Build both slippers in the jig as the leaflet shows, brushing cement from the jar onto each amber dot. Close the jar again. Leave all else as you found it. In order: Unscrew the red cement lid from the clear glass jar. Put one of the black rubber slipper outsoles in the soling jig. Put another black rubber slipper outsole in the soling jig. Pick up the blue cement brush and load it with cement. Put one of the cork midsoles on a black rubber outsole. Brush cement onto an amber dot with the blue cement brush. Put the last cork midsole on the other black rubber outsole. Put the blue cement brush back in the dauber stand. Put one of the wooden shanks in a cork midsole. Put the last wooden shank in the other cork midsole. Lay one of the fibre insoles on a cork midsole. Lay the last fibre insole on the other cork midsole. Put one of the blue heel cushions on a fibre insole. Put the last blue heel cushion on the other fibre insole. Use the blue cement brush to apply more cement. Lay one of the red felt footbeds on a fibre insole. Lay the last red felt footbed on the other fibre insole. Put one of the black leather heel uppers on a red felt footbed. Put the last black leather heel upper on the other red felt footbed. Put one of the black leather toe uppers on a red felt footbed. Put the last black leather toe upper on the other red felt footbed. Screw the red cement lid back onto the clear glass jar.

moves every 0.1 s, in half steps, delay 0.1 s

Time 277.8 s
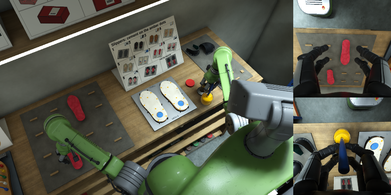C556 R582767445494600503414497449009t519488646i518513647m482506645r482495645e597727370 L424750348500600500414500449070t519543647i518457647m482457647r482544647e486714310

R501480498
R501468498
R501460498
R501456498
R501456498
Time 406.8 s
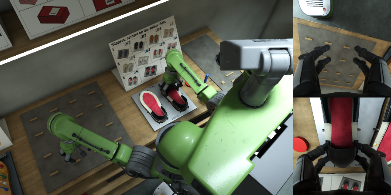C556 R533783455500600501414500449062t519461646i518539647m482539647r482461646e583734397 L427750349500600500426500433062t519539647i518461647m482461646r482539647e495714326

hold
Rt500510499i501485498m501485498r501515498
Rt500503500i500496500m500496500r500504500
Rt500499500i500501500m500501500r500499500
Rt500499500i500501500m500501500r500499500
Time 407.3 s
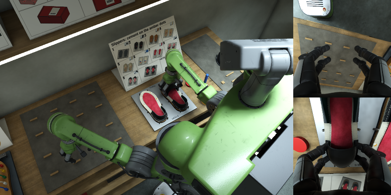C556 R533783455500600501414500449064t519460646i518540647m482540647r482459646e583733397 L427750349500600500426500433062t519539647i518461647m482461646r482539647e495714326

Rt500498500i500502500m500502500r500499500
Rt500498500i500502500m500502500r500498500
Rt500494500i500506500m500506500r500494500
Rt500489500i500511500m500511500r500487500
Rt500491500m500509500r500490501
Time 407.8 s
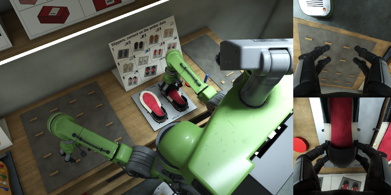C556 R533783455500600500414500449077t519453647i518546647m482546647r482453646e583734397 L427750349500600500426500433062t519539647i518461647m482461646r482539647e495714326

Ri500506500r500495501
hold
Rr500501500
R501496498
R501488498
